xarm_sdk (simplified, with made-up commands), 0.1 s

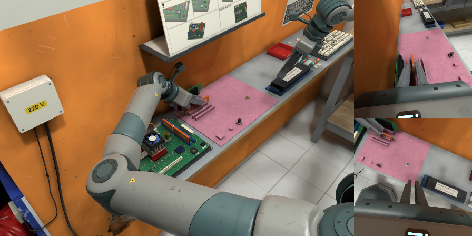R 500 -360 980, 33 9 -94, 26 -97 0, 12. L 678 -112 896, 1 -77 -64, -100 -1 0, 18. Base. Camera 122 486 1533, 56 -50 -66, -68 -73 -2
right.set_servo_cartesian([499.9, -359.8, 979.9, -179.8, -20.1, 14.8])
right.set_gripper_position(81)
left.set_servo_cartesian([677.9, -111.9, 896.1, -179.9, -50.2, -89.5])
left.set_gripper_position(123)
base.move(0.0, 0.0, 0.0)

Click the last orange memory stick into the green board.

left.set_servo_cartesian([678.3, -112.0, 888.7, -179.9, -50.2, -89.5])
